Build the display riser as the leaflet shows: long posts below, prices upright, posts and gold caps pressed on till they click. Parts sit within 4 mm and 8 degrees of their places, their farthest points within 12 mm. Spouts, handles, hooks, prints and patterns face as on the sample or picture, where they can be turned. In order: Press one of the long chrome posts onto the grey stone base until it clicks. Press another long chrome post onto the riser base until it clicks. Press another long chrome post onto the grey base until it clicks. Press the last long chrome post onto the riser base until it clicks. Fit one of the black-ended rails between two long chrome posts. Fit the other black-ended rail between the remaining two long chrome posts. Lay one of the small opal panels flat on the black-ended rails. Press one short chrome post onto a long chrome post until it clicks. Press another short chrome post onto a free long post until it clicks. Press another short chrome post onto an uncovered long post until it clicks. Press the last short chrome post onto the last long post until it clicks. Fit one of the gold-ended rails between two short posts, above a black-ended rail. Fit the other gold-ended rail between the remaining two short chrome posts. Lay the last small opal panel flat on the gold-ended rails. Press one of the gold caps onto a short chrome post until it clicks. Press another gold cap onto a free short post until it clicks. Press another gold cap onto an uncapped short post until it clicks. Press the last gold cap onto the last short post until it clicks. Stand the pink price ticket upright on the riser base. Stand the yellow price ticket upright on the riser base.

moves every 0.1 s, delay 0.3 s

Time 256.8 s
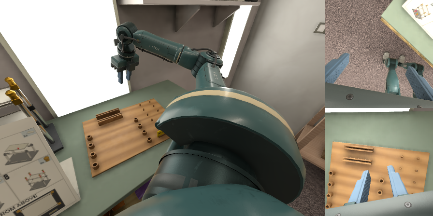C538 R458571393473594520562500579034e542541361 L380574197500600500543500590110e418527132 E436538

R500505500
hold
L500500500
hold
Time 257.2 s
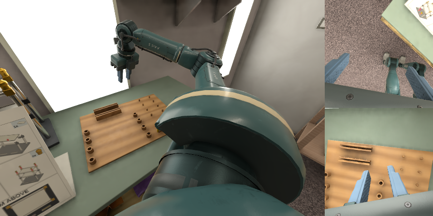C538 R458569393473594520562501579034e541541361 L380571197500600500543500590110e418526132 E436538

hold
R507504499500497500480
R516508497500493501500
R530513493500488502500
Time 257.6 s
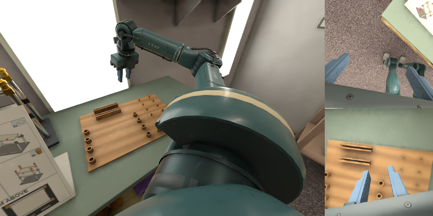C538 R458569393473594520562501579034e541541361 L380572197500600500543500590110e418526132 E436538

R541519490500482503500
R550523488499478504500
R553524487499476506500
R554524487499475510500
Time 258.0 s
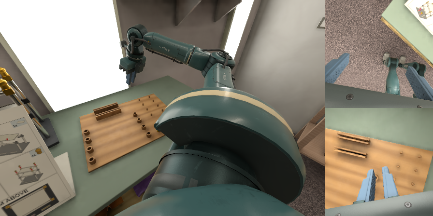C538 R470575391468593515547502588014e556540356 L380572197500600500543500590110e418526132 E436538

R554524487498475513500e544499462
R554524486497475516500e537508463
R552523486497474519500e528517469
R550521486496475522500e518523476
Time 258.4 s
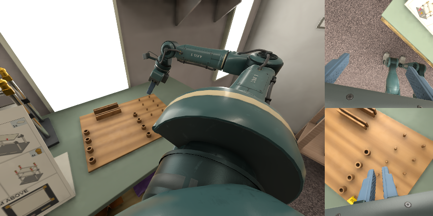C538 R494585385452588498511508599014e580537340 L380572197500600500543500590110e418526132 E436538

R546519485496476525500e510528484
R543517486496478527500
R539515486495480527500
R529514486496484524500
